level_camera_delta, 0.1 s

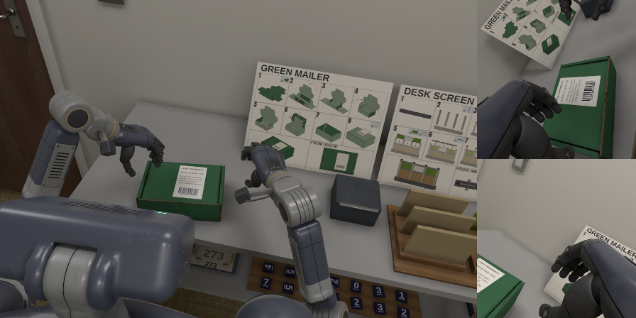R 63 649 663, -30 80 51, -10 -56 82, 47, tips 15 16 124, 21 78 125, 4 78 125, -12 78 121, -28 80 110. L -191 660 668, 5 100 2, -82 5 -57, 49, tips 15 -15 124, 21 -79 126, 4 -79 125, -12 -79 122, -28 -81 109. Base. Camera 1568, 4 68 73, 100 -6 0

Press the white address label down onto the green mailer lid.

R500500500500500500501t500500500i499499500m500500500r500500500l500500500 L475492499500500500507t500503500i500497500m500497500r500497500l501497500 B500500500
